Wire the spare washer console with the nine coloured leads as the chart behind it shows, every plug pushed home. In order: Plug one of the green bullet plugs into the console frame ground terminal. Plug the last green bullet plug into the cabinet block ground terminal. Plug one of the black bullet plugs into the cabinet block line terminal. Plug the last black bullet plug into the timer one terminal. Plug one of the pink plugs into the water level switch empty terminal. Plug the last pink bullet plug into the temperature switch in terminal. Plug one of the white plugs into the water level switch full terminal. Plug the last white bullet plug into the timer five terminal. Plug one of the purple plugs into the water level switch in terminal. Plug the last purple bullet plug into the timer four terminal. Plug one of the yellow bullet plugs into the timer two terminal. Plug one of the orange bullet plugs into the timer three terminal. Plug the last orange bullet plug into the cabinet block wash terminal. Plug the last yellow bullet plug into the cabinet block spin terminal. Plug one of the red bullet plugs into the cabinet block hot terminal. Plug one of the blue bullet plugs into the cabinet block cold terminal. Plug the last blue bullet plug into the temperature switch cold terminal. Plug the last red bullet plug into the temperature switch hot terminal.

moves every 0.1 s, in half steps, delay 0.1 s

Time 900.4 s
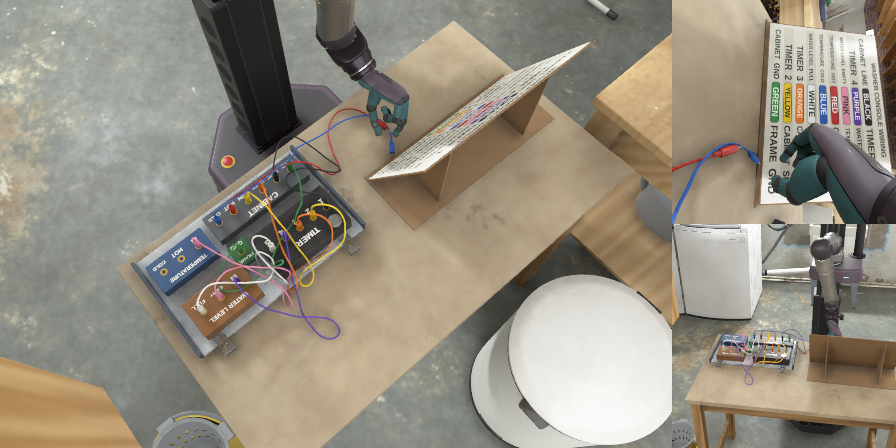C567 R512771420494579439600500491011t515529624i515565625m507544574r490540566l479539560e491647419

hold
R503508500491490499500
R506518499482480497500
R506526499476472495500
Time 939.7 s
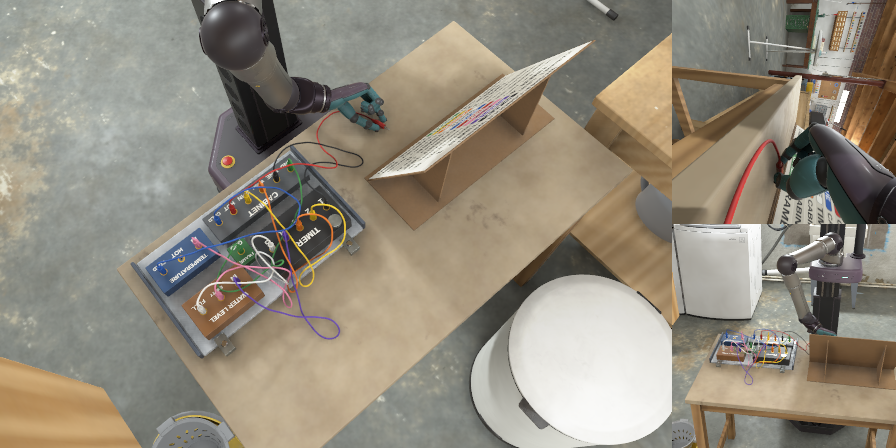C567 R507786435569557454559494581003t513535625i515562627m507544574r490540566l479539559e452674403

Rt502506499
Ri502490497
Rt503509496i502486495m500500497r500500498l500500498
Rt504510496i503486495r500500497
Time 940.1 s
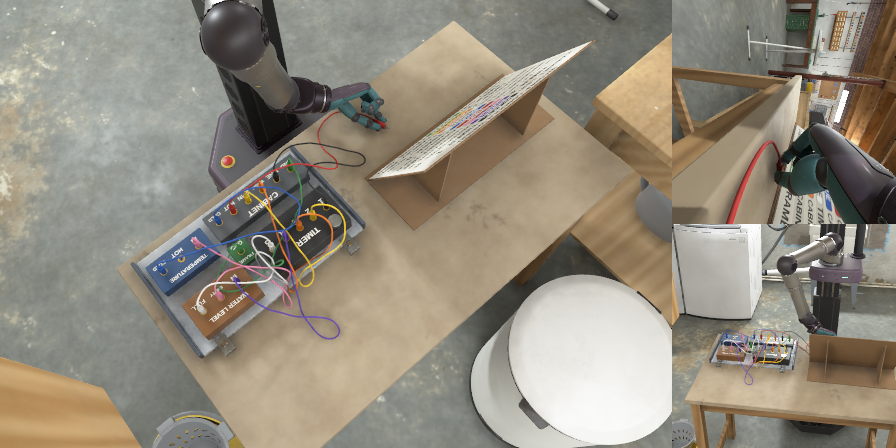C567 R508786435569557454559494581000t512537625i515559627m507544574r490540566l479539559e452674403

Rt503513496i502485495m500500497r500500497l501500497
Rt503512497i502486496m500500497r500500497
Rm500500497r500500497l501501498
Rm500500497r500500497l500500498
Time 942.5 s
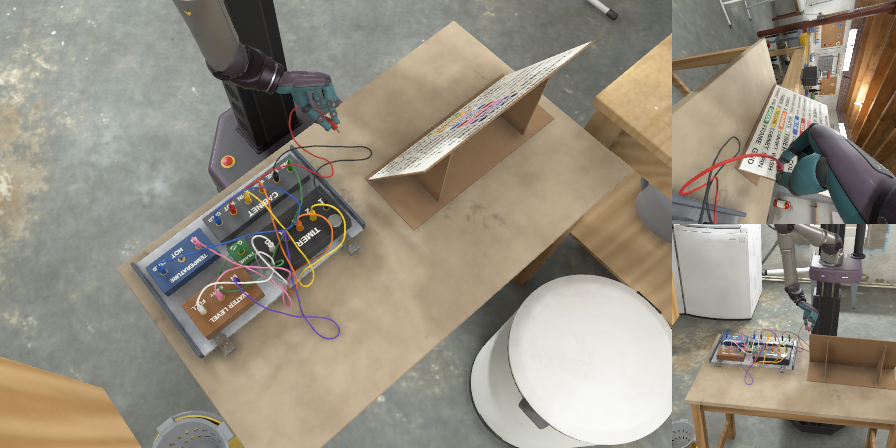C567 R481753414541572444586490550000t511537625i517557627m507545563r490543556l478542551e436629413

R436496448522546503500
R438494449520546502500
R441496451522544501500t501513496m500500501
R443496452521544498500
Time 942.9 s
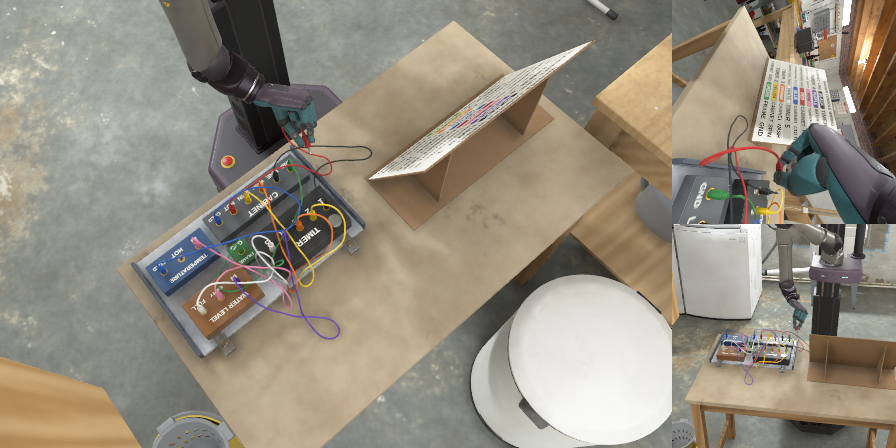C567 R469752404525580445596487525000t513536625i516557627m507545564r490543557l478542552e432625416

R446496455521546498500
R448496456520546497500e478486514
R448496459521546495500
R450494460519544494500
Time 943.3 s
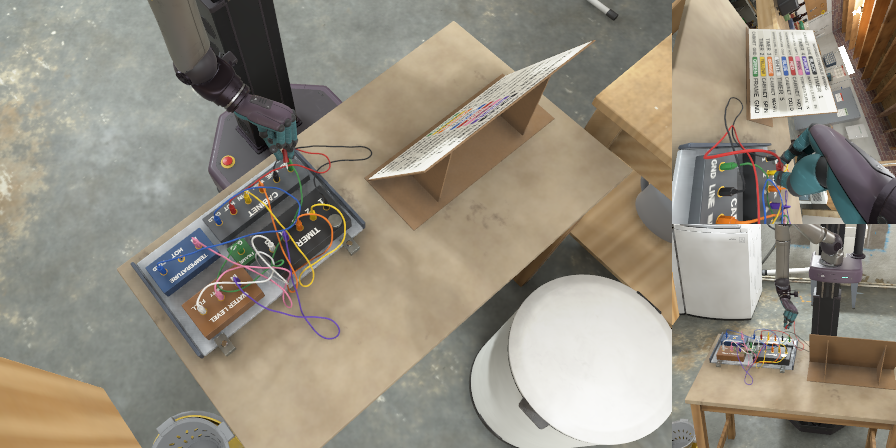C567 R460752396512586451599484497000t512536625i516557627m507545564r490543557l478542552e429623418

R453494459520544492500
R454496460519546491500
R455496463517546490500
R455496463517546490500
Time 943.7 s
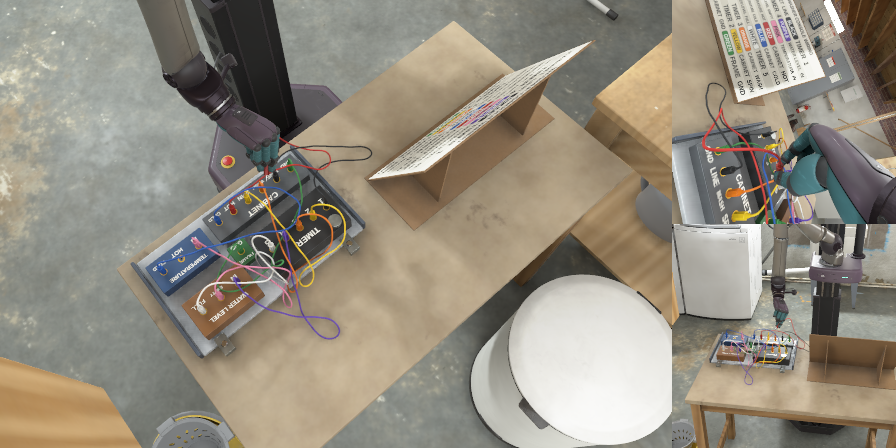C567 R451752390504591460594482470000t512536625i516557627m507545564r490543557l478542552e426621420

R455496463516546487500
R457496464516544487500
R457496467515544486500
R457496467515546486500
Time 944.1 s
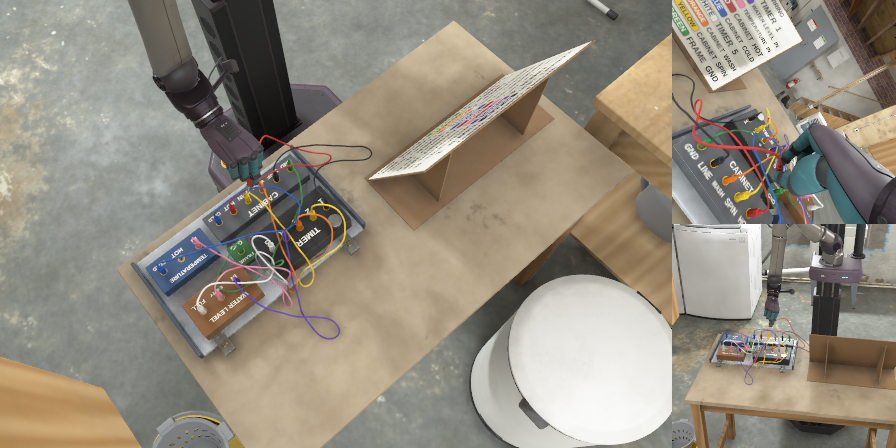C567 R444752383501595468581480444000t512536625i516557627m507545564r490543557l478542552e424620421

R459498468513546485500
R459498468512546484500
R460498470512544484500
R460498470510544483500
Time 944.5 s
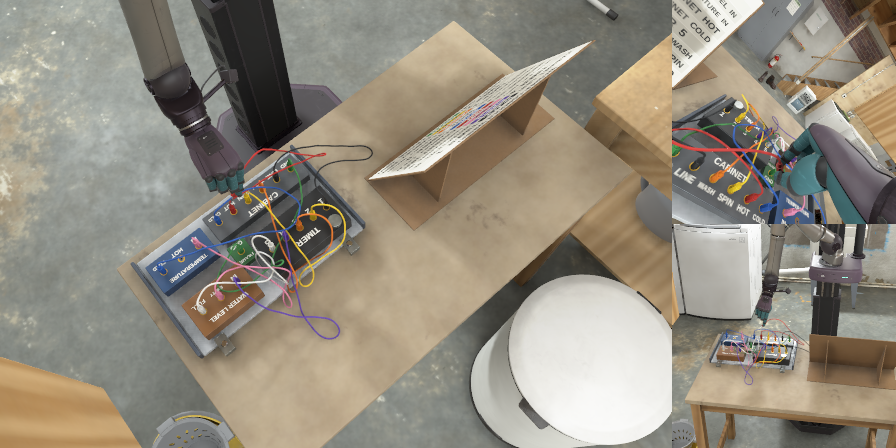C567 R437752378502597476561480424000t512536625i516557627m507545564r490543557l478542552e421620422

R462496471510544483500
R461496472508546481500
R462498473507546480500
R462498473505544479500
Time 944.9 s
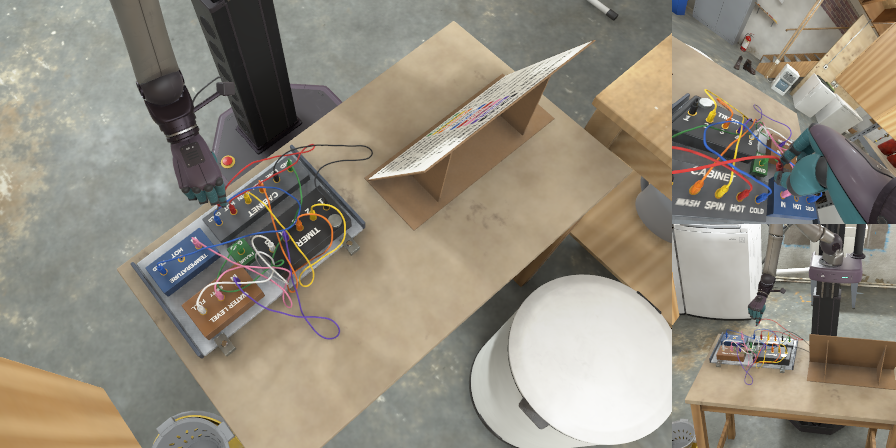C567 R430751373507598481537480409000t512536625i516557627m507545564r490543557l478542552e418621423

R462498473505544479500
R463498476506544477500
R466498476506544477500
R465498477503544478500
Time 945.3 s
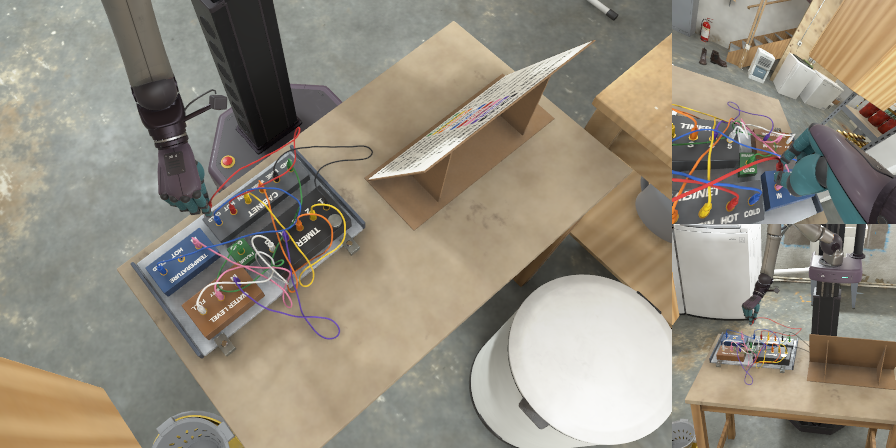C567 R424751368515597482510480402000t512536625i516557627m507545564r490543557l478542552e415622424

R465498477502544477500
R465498477502544477500
R466498479500544476500
R468498480500544476500
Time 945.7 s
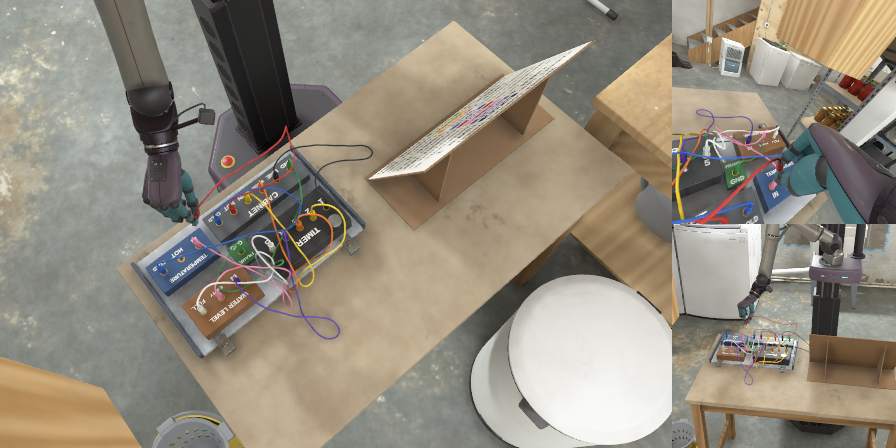C567 R418751363523595479482483403000t512536625i516557627m507545564r490543557l478542552e412623424

R469500481500544476500
R469500481497544476500
R471502482497542476500
R473502483496542475500
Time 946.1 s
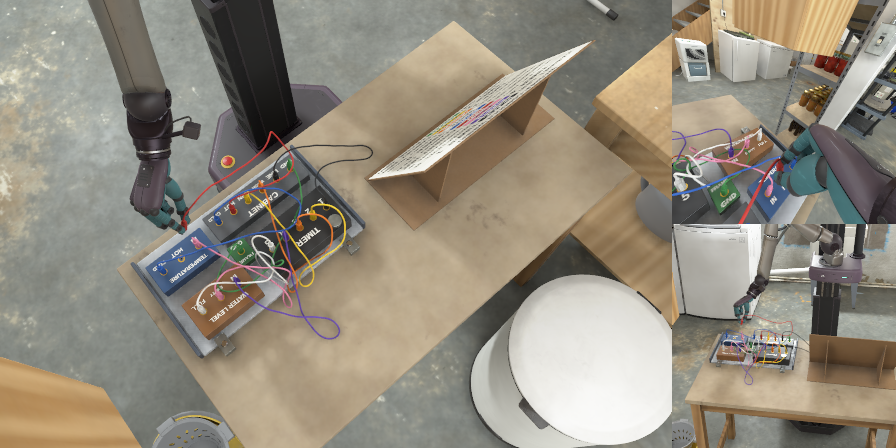C567 R413751359530591472456488411000t512536625i516557627m507545564r490543557l478542552e410625424

R475504487496542475500
R476508488496542475500
R476522488496536478500
R476536485495530482500
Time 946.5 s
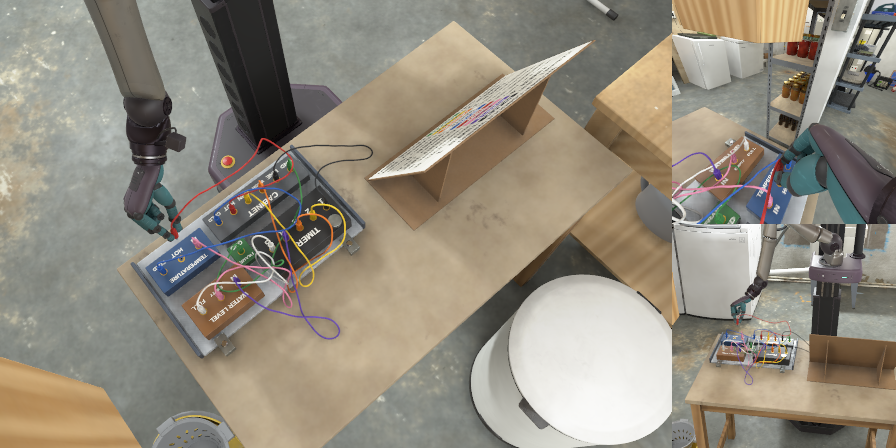C567 R409752356536585462434494425000t512536625i516557627m507545564r490543557l478542552e408627424

R480556486495520489500
R489570492
R494570498
R499558502
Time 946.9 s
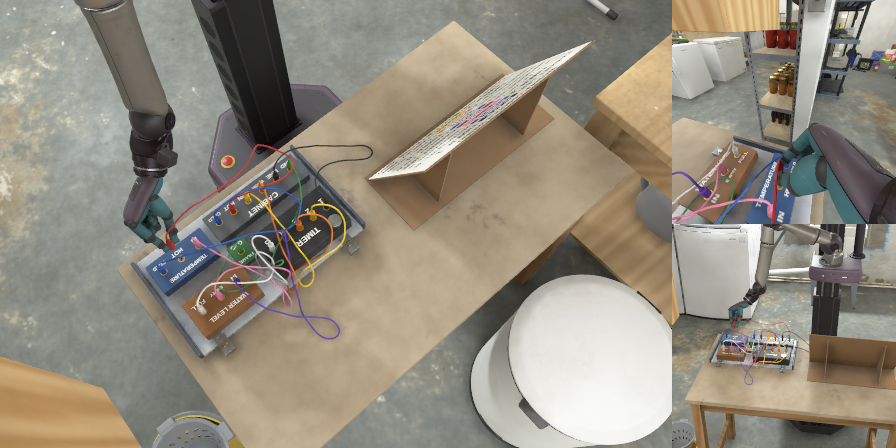C567 R406760353537582455424499435000t512536625i516557627m507545564r490543557l478542552e405636420

R500536503500500500500
hold
hold
hold
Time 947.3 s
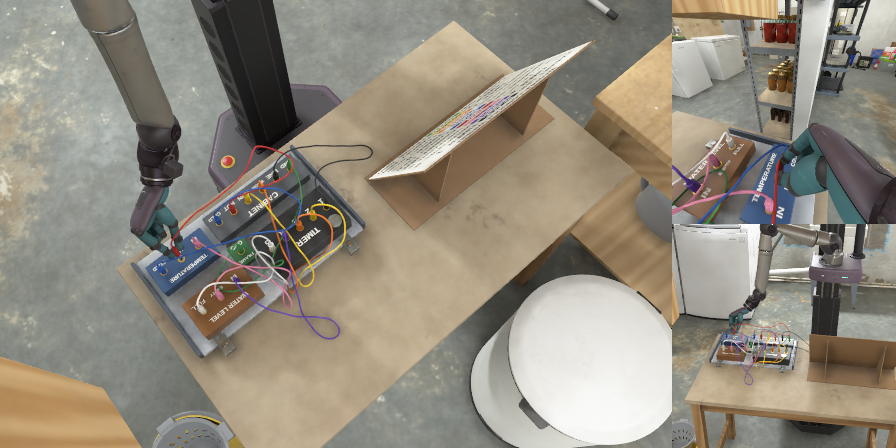C567 R405768353537581455424499435000t512536625i516557627m507545564r490543557l478542552e404643418

hold
hold
hold
R502498504
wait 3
R502504501505502496500t501511497l500499501
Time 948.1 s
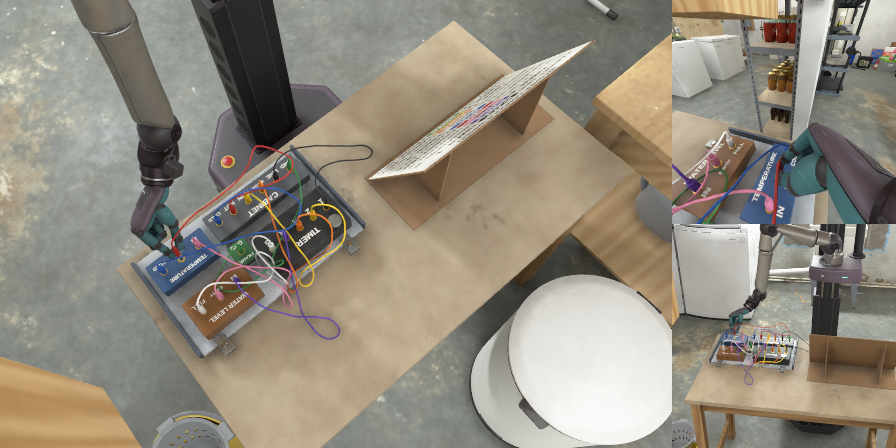C567 R406768353537582455424499435000t512536625i516557627m507545564r490543557l478542552e404643418

R503508502509502494500t502510497i502489497r500499501
R504510501m500499501
R503508502t502509497m500499502r500499502l501500501
R500506503503500500500t502509498i501490497l501500502
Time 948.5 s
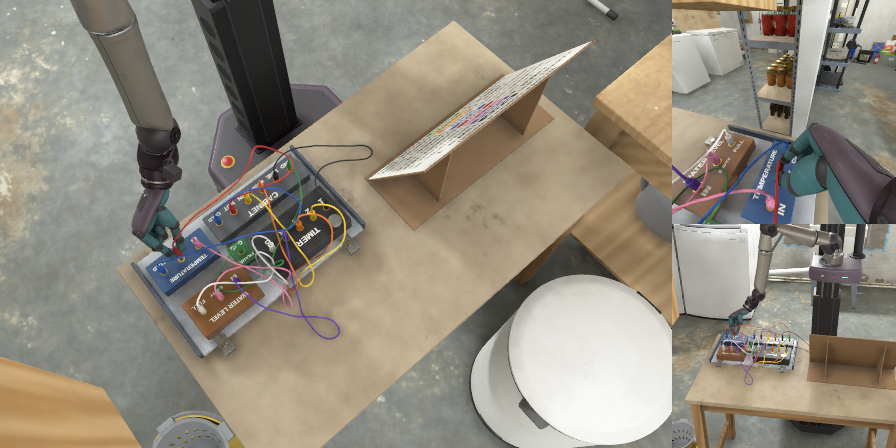C567 R406770353538582458423503436000t512536625i516557627m507544565r490542558l478541552e404643418

R500504503m500500502
Rr500500501l500499501
hold
hold
R500502503
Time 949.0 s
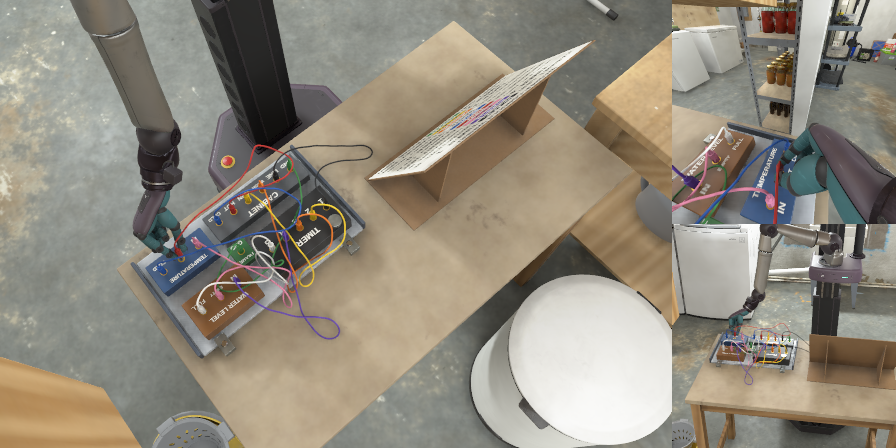C567 R406770353539583459423504436000t512535625i516557627m507544567r490542560l478540554e404644417

R500504503
hold
hold
hold
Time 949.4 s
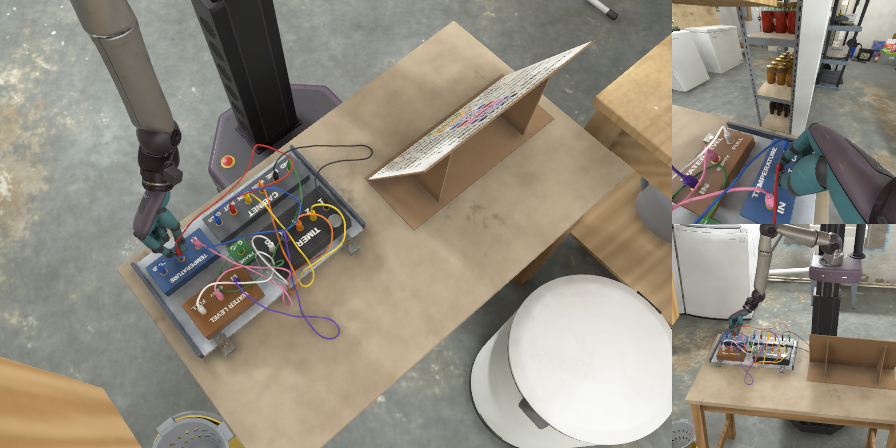C567 R406771353538583459423504436000t512535626i516557627m507544567r490542560l478540554e404644417

hold
R502500501t503512496i502490497
R501502498t503513496i502489497
R500502500t503514496m500500499r500500499l501501499
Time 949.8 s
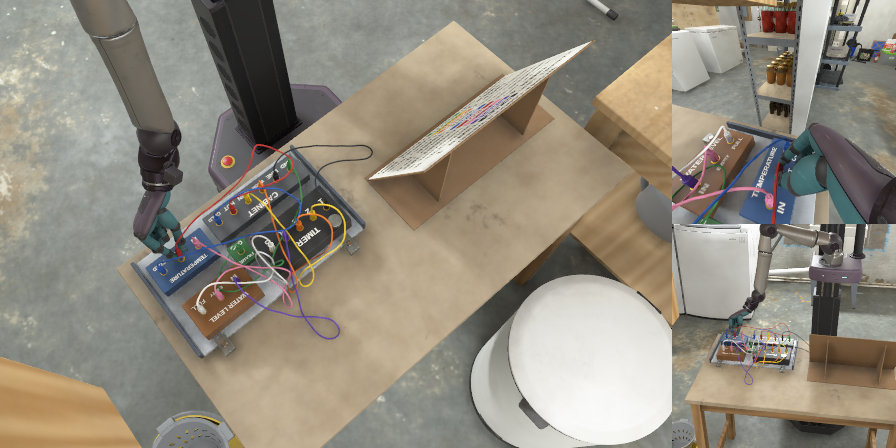C567 R406771353538583459423504436000t512536625i516557627m507544567r490542560l478540554e404645417

R499502502m500500498r500501498
R498502503t503514496i502486496m500500497l500501498
R499502504t503516495i502484495r500501498
R502504504t503518494i502483494m500501498r500501498l500501498
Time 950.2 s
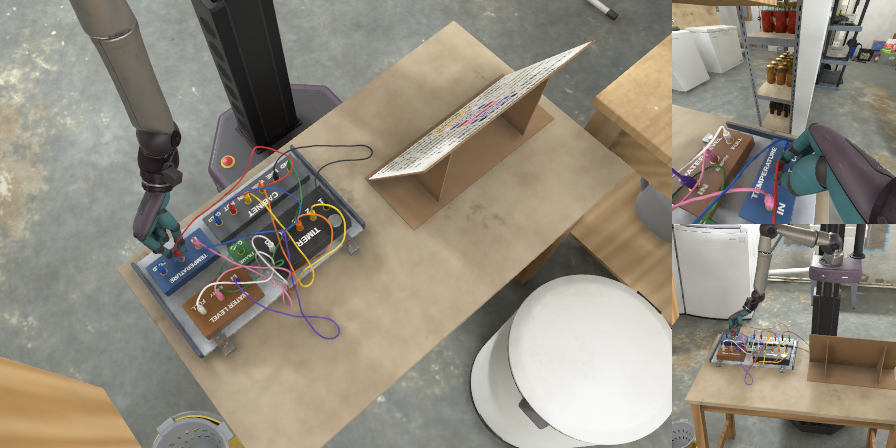C567 R406772353538583459424504436000t513536625i516557627m507544565r490542558l478541553e404645417

Rt503519494i503482494
Rt503520493i503480493m500501499
Rt503521492
Rr499500499
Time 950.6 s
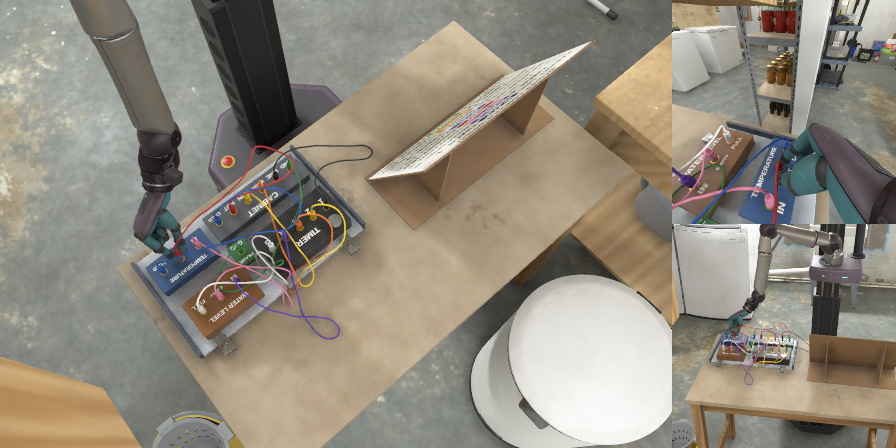C567 R406772353538582459424503436000t512537625i515557627m507545563r490543557l478542551e404645417

R500502503i504479492
hold
hold
Rt504520493i500481493
